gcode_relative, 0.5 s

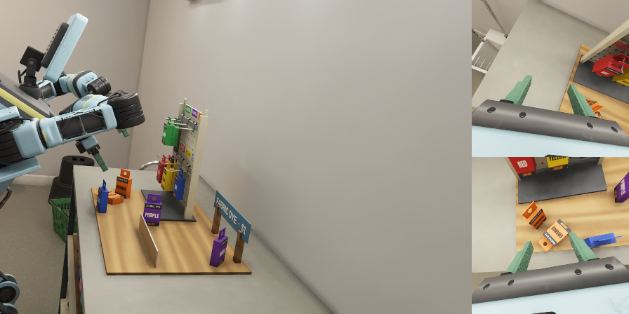R 391 -14 984, 57 -1 -82, -3 -100 0, 72. L 516 215 1069, 57 3 -82, 5 -100 0, 72. Base. Camera -8 -1652 1420, 49 85 -19, 87 -46 17

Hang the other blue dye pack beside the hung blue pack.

M100 (base) -9.5 -70.0 0.2
